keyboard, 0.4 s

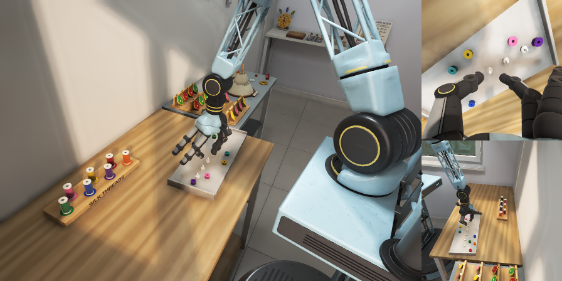R 30 644 826, -6 100 -4, -84 -8 -54, 33, tips 0 -29 176, 30 123 158, 0 27 178, -30 125 157. Camera 713, 4 58 81, 100 -6 0

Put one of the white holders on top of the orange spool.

> d2 f2 w1 index 0 1 -1
